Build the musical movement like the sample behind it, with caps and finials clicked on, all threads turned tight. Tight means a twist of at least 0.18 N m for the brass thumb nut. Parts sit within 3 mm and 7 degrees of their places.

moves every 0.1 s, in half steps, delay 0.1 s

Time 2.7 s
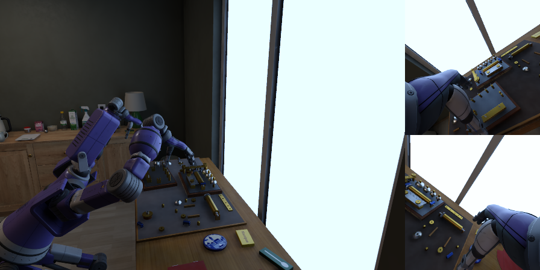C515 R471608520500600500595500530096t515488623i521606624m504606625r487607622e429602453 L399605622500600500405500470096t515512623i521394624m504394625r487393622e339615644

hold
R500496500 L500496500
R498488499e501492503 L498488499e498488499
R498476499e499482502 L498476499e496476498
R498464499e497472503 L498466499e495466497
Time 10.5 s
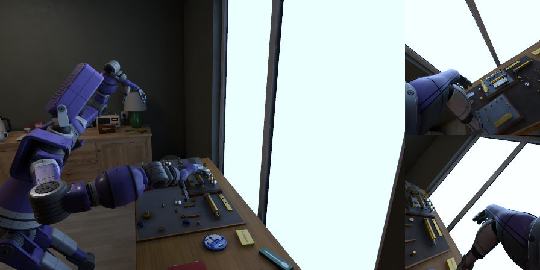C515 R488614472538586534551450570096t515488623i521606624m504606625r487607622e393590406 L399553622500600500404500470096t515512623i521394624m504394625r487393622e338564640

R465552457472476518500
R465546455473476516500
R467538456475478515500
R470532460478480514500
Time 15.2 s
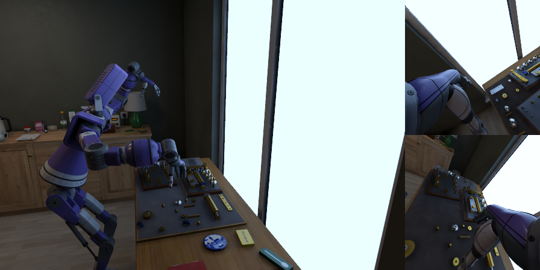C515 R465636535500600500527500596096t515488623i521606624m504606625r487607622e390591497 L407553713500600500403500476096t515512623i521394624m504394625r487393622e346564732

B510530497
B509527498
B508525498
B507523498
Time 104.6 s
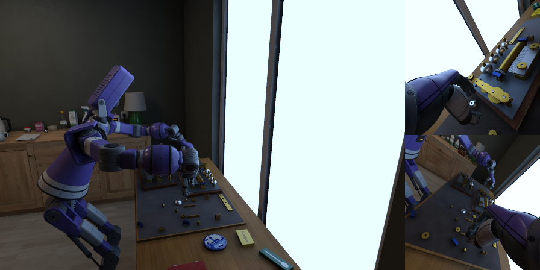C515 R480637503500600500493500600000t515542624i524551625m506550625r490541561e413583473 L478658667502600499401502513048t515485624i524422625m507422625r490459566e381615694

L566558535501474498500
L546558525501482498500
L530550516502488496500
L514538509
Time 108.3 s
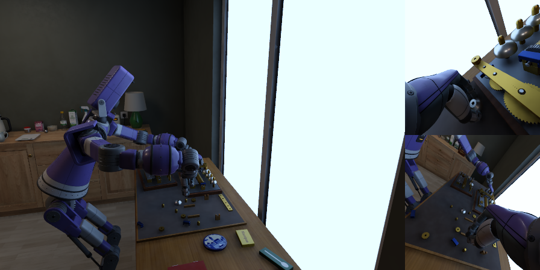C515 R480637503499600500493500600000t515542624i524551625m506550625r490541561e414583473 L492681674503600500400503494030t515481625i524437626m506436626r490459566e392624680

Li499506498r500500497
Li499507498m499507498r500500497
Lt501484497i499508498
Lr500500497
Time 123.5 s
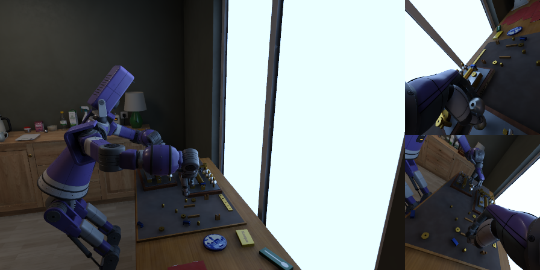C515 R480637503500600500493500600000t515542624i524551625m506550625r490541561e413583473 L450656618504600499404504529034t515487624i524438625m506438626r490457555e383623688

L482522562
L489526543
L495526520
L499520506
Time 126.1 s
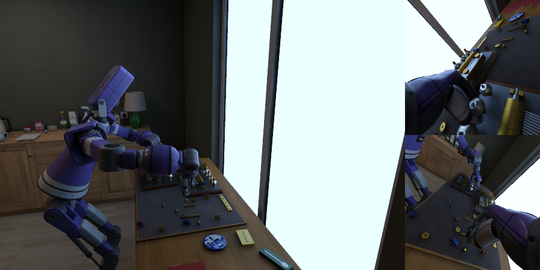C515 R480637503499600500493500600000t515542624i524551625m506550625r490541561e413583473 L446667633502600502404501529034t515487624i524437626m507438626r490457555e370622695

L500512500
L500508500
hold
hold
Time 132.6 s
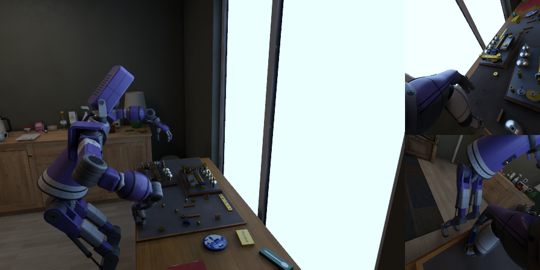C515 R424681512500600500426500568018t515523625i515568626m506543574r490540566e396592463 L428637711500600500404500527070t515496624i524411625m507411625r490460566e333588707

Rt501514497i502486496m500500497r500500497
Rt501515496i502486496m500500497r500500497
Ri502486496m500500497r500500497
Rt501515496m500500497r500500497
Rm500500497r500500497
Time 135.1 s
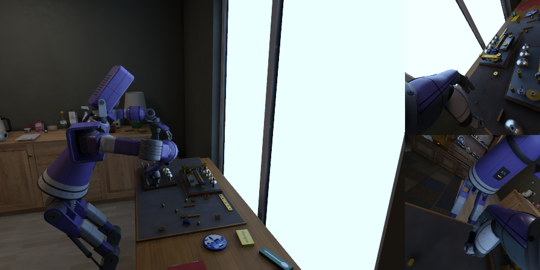C515 R429662577500600499400500504017t515524624i515567625m506545563r490543556e442589510 L428637712500600500404500527070t515496624i524411625m507411625r490460566e333588707

R507488600501468498500e518502618
R507490600501468498500e508504621
R508494596500470500500e498508618
R507502585500476500500e490512599
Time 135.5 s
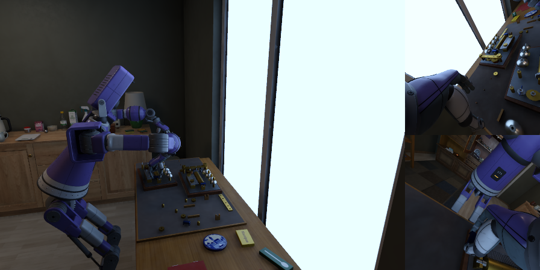C515 R431660599499600500402499480017t515524624i515567625m506545563r490543556e446589537 L428637712500600500404500527070t515496624i524411625m507411625r490460566e333588707

R504510568503480499500e487512585
R503516546501486498500
R503518523501492498500
R500516509
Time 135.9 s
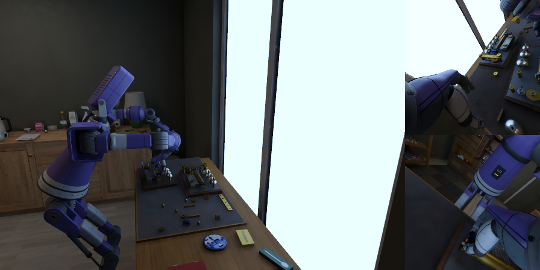C515 R432662613499600500406499467017t515524624i515567625m506545563r490543556e444592556 L428637712500600500404500527070t515496624i524411625m507411625r490460566e333588707

hold
R500502500
hold
Rt500515496r500501500
hold
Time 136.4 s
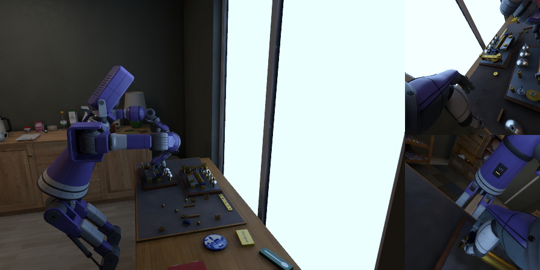C515 R432664613500600500406500466017t515524624i515567625m506545563r490543556e443594557 L428637712500600500404500527070t515496624i524411625m507411625r490460566e333588707

hold
hold
R501502498
R503506497500498500500
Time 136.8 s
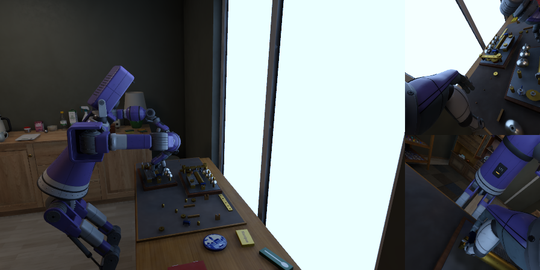C515 R432664613500600500406500466017t515524624i515567625m506545563r490544556e443594557 L428637712500600500404500527070t515496624i524411625m507411625r490460566e333588707

R503510497
R501512498501498498500
R500512500
R500510500
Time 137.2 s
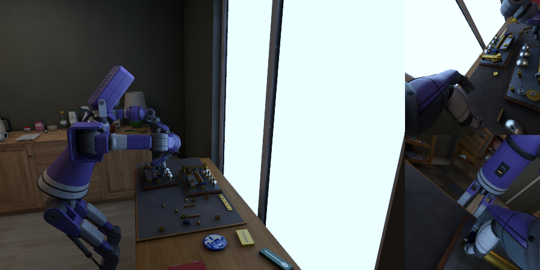C515 R432666613501600500406501465017t515524624i515567625m506545563r490544556e443595557 L428637712500600500404500527070t515496624i524411625m507411625r490460566e333588707

hold
hold
hold
R500500500
R500498500
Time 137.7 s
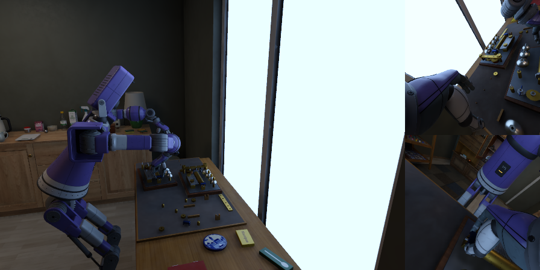C515 R432667613501600501406501465017t514524624i515567625m506545563r490544556e443595557 L428637712500600500404500527070t515496624i524411625m507411625r490460566e333588707

R500498500500504500500
R498498499503506499500
R498500499
R501502498
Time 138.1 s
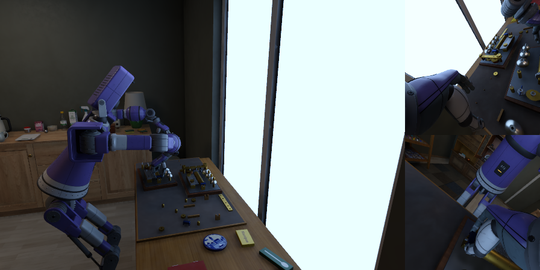C515 R432666613501600501406501467017t514524624i515567625m506545563r490544556e444595556 L428637712500600500404500527070t515496624i524411625m507411625r490460566e333588707

hold
hold
R502500501
Rt502515497i502487497
R499500502
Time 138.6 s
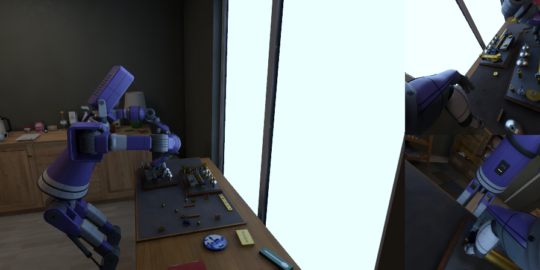C515 R432667612501600502405501468017t514524624i515567625m506545563r490544556e444595556 L428637712500600500404500527070t515496624i524411625m507411625r490460566e333588707

R498502504
R497502501
hold
R499500497
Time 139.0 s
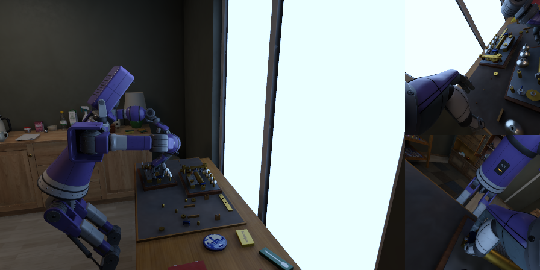C515 R432667613501600502405501468017t515525624i515567625m506545563r490544556e444596556 L428637712500600500404500527070t515496624i524411625m507411625r490460566e333588707

R499500497
R499500497
R502500496
hold
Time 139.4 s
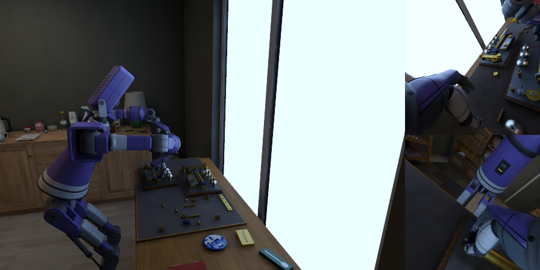C515 R432667612501600502405502468017t515524624i515567625m506545563r490544556e444596556 L428637712500600500404500527070t515496624i524411625m507411625r490460566e333588707

R502500501
hold
hold
R499502502
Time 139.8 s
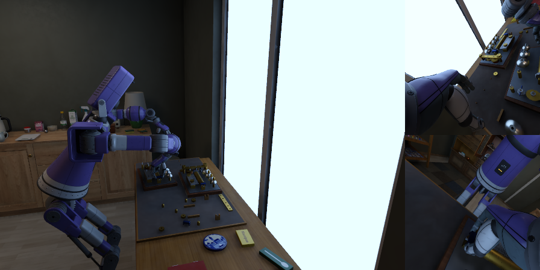C515 R432667612501600502405501468017t515525624i515567625m506545563r490544556e444596556 L428637712500600500404500527070t515496624i524411625m507411625r490460566e333588707

hold
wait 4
R500502500
R500504500
R500506500
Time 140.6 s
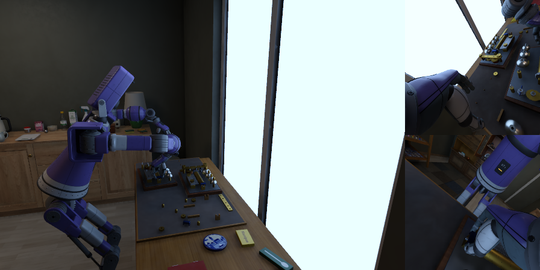C515 R432667613501600502405501468017t515525624i515567625m506545563r490544556e444596556 L428637712500600500404500527070t515496624i524411625m507411625r490460566e333588707

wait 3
Rt501508498i501493498
Rt500499500i500499500
Ri500501500
Rt500498500i500502500
Rt500498500i500502500
Rt500497500i500503500
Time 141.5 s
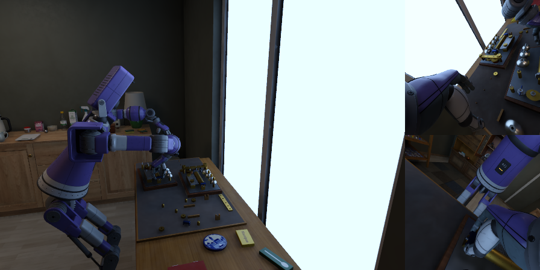C515 R432668613501600502405501468020t515522625i515569626m506545563r490544556e443596556 L428637712500600500404500527070t515496624i524411625m507411625r490460566e333588707

Rt500495500i500506500m500499504r500498504
Rt500497500m500498507r500497506
Ri500503500m500498507r500497507
Rm500500507r500499506
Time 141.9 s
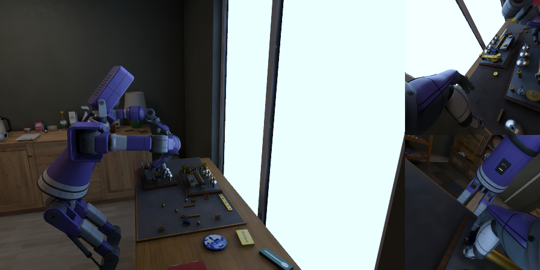C515 R432668613501600502405501468026t515518624i515575626m506544568r490541560e443596556 L428637712500600500404500527070t515496624i524411625m507411625r490460566e333588707

Rm500500505r500500504
Rr500500503
R500498500
hold
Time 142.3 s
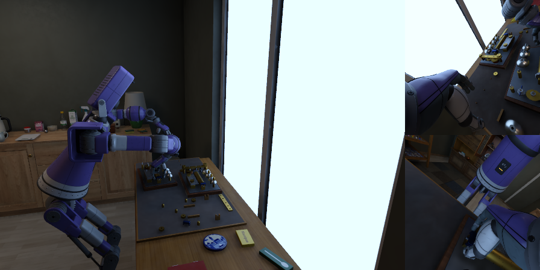C515 R432668613501600502405501468026t515518624i515575626m506543574r490540566e443596556 L428637712500600500404500527070t515496624i524411625m507411625r490460566e333588707

R500494500
R501486498
R502476492m500500501e504480491
R503470484500502500500e507474481
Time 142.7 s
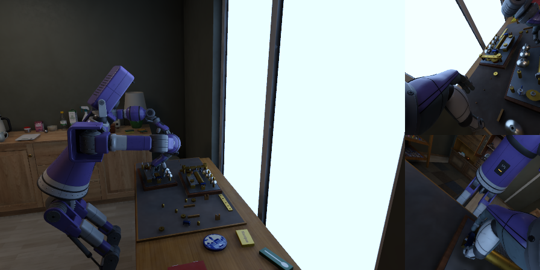C515 R432666612501600502405501468026t515518624i515575626m506543574r490540566e444596556 L428637712500600500404500527070t515496624i524411625m507411625r490460566e333588707

R507470466t500505500i500494500e510476465
R514476447499502502500e510482445
R517490429499504502500t500505500i500494500e509488432
R521504413499504502500t500502500e507496417
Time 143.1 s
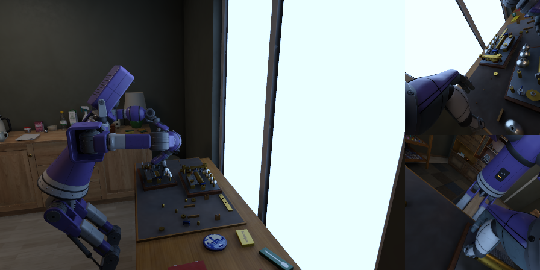C515 R435660603501600502405501469020t515522624i515570626m506543574r490540566e446591548 L428637712500600500404500527070t515496624i524411625m507411625r490460566e333588707

R521516406499504502500t501506499i501493499m500500499r500500499e503500418
R523520403497504501500t500501500i500498500m500501500r501500500e496500412
R522522404498504499500t500501500i500501500r500500501e492502421
R521524406498504499500r500500501e488504422
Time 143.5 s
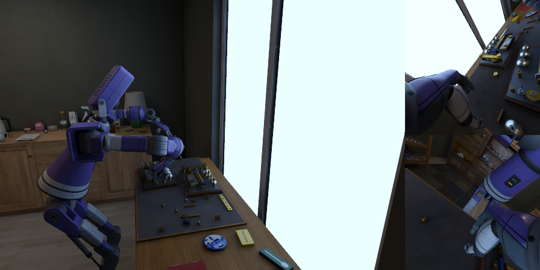C515 R439663583500600501404501472014t515526624i516566625m507543574r490540566e446590529 L428637712500600500404500527070t515496624i524411625m507411625r490460566e333588707

R522524404497504501500e484504424
R520524408499504502500e483506433
R521524417499504502500e481504441
R515522434
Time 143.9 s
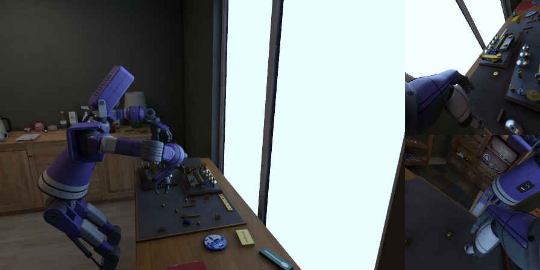C515 R444669562500600501403500475016t515525624i515569626m506544574r490540566e443591513 L428637712500600500404500527070t515496624i524411625m507411625r490460566e333588707

R510520454498502499500
R506516472
R504510486
hold
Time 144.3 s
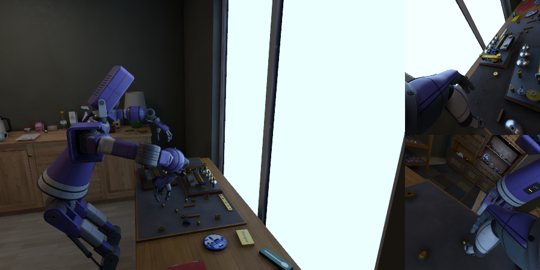C515 R446673553500600500403500477016t515525624i515569626m506544574r490540566e440592505 L428637712500600500404500527070t515496624i524411625m507411625r490460566e333588707

hold
hold
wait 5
R500506500
R502516501
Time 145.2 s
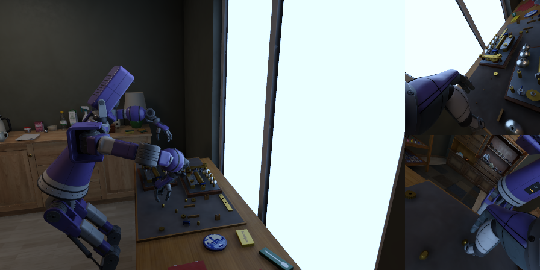C515 R446673553500600500403500477016t515525624i515569626m506544574r490540566e440593505 L428637712500600500404500527070t515496624i524411625m507411625r490460566e333588707

R499524502
R499528502
R500524500
R500516500
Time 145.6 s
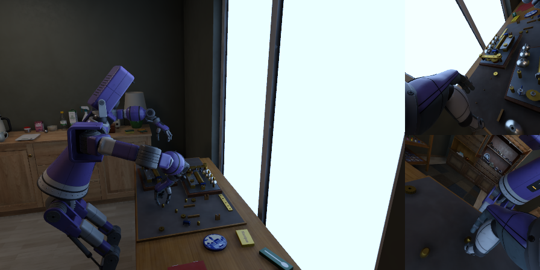C515 R446678553500600500403500477016t515525624i515569626m506544574r490540566e440595506 L428637712500600500404500527070t515496624i524411625m507411625r490460566e333588707

hold
hold
Rt500503500i500497500
Rt500505500i500495500
Rt500505500i500495500
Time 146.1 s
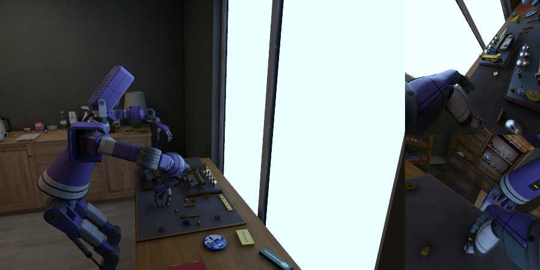C515 R446679553500600500403500477014t515526624i515567626m506544574r490540566e440596507 L428637712500600500404500527070t515496624i524411625m507411625r490460566e333588707

Rt500505500i500494500
Rt500504500i500494500
Rt500504500i501494500
Rt500504500i501494500
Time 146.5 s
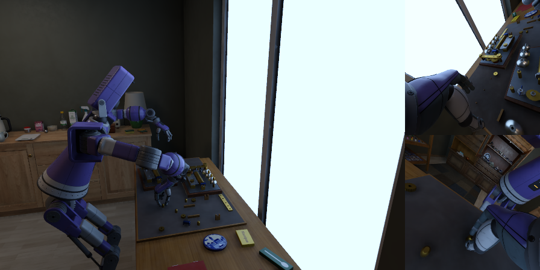C515 R446679553500600500403500477005t515532624i516560626m506544574r490540566e440596507 L428637712500600500404500527070t515496624i524411625m507411625r490460566e333588707

Rt500501500i501497500
Rt500504498i500495498m500499499r500500499
Rt501509497i501491496m500500497r500500497
Rt501512496i501489496
